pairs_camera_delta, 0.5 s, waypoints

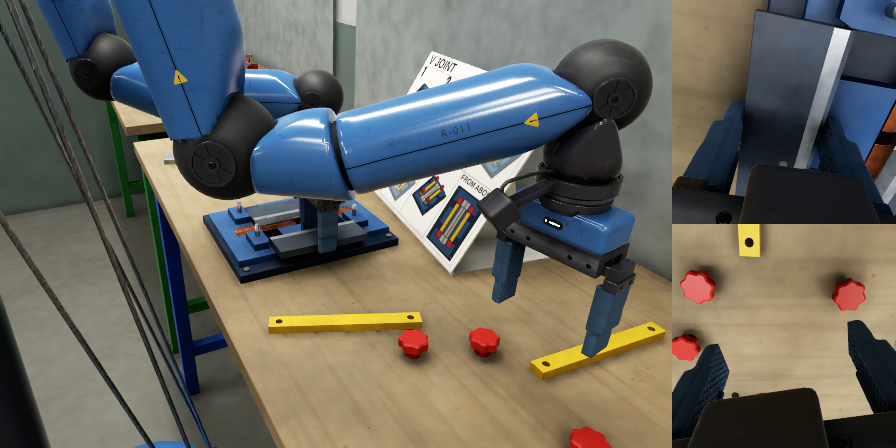R 211 88 540, -1 89 46, 59 37 -72, 94. L -29 18 872, -1 89 45, -44 -41 80, 58. Base. Camera 1303, 1 -89 -45

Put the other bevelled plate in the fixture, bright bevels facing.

R: position x=-1 y=-1 z=+0 | L: position x=-19 y=-17 z=+33 rotation rx=+0.0 ry=-0.5 rz=-0.3 grip=-10 | base forward=+0 left=+0 turn_left=+0.0
